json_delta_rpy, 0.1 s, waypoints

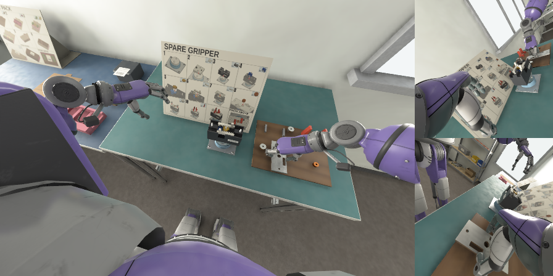R 350 -204 879, 1 -3 -100, -3 100 -3, 31, tips 16 15 109, 16 78 109, 6 44 68, -10 41 59. L 355 274 1027, 26 -23 -94, -71 61 -35, 74, tips 15 -2 125, 21 -91 126, 4 -92 125, -13 -92 122. Base. Head 15 61. Camera 85 17 1402, 47 13 -87, 26 -97 0

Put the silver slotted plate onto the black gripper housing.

{"right": {"position": {"x": -2.6, "y": 9.7, "z": 40.0}, "rotation": {"roll": 0.0, "pitch": 0.0, "yaw": -6.3}, "grip": 0.18, "thumb": {"thumb_x": 1.1, "thumb_y": 14.0, "thumb_z": -4.0}, "index": {"index_x": 2.0, "index_y": -13.0, "index_z": -4.0}, "middle": {"middle_x": 0.0, "middle_y": 0.0, "middle_z": -2.0}, "ring": {"ring_x": 0.0, "ring_y": 1.0, "ring_z": -1.0}}, "left": {"position": {"x": -0.3, "y": 0.2, "z": -0.1}, "rotation": {"roll": 0.2, "pitch": -0.1, "yaw": 0.3}, "grip": 0.78, "thumb": {"thumb_x": -0.2, "thumb_y": 0.6, "thumb_z": -0.1}, "index": {"index_x": -0.5, "index_y": -0.5, "index_z": 0.0}, "middle": {"middle_x": 0.0, "middle_y": -0.2, "middle_z": 0.0}, "ring": {"ring_x": 0.0, "ring_y": -0.9, "ring_z": 0.0}}, "base": {"forward": 0.0, "left": 0.1, "turn_left": 0.0}, "head": {"pan": 0.0, "tilt": -0.3}}
